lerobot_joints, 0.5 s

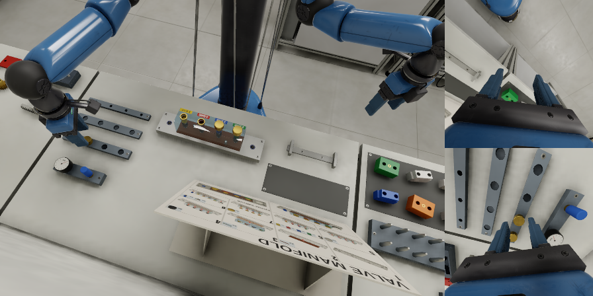R joints 7 22 72 0 -95 53, 568 -276 904, 0 0 -100, 86 50 0, 40. L joints 59 -3 117 0 -114 -24, 248 494 966, 0 0 -100, -57 82 0, 64. Torso joints 796. Base. Camera 783 180 1534, -43 -11 -90, -30 95 3
{"right_j1.pos": 7.0, "right_j2.pos": 22.5, "right_j3.pos": 72.1, "right_j4.pos": -0.1, "right_j5.pos": -94.6, "right_j6.pos": 52.7, "right_grip.pos": 43, "left_j1.pos": 58.8, "left_j2.pos": -2.8, "left_j3.pos": 116.5, "left_j4.pos": 0.0, "left_j5.pos": -113.7, "left_j6.pos": -23.8, "left_grip.pos": 68, "t1.pos": 796.1, "forward.pos": 0.0, "left.pos": 0.0, "turn_left.pos": 0.0}

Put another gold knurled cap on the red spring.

{"right_j1.pos": 6.9, "right_j2.pos": 22.7, "right_j3.pos": 68.0, "right_j4.pos": -0.1, "right_j5.pos": -90.7, "right_j6.pos": 52.8, "right_grip.pos": 43, "left_j1.pos": 58.8, "left_j2.pos": -2.8, "left_j3.pos": 116.5, "left_j4.pos": 0.0, "left_j5.pos": -113.7, "left_j6.pos": -23.8, "left_grip.pos": 68, "t1.pos": 796.2, "forward.pos": 0.2, "left.pos": -0.2, "turn_left.pos": 0.0}
